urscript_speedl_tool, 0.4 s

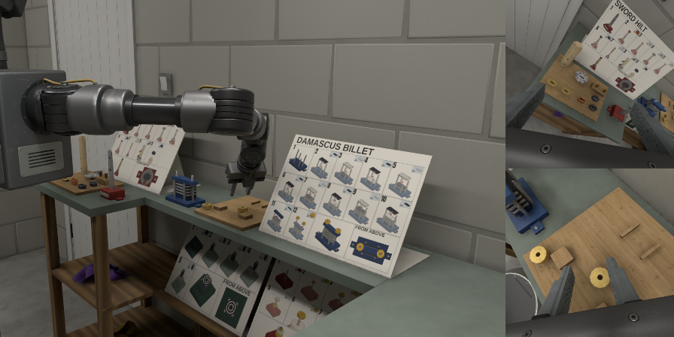R -35 406 1441, -20 78 59, 95 0 32, 42. L -836 130 1723, 60 64 48, 79 -36 -50, 110. Base. Camera 1306, 0 23 97, 100 -1 0

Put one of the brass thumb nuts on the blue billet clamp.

speedl(in_tool([-0.023, 0.020, 0.024, -0.31, 0.01, 0.39]), a=5) # right
rq_move(159) # right
speedl(in_tool([0.000, 0.000, 0.000, 0.00, 0.00, 0.00]), a=5) # left
rq_move(0) # left
set_base([0.000, 0.000, 0.000])
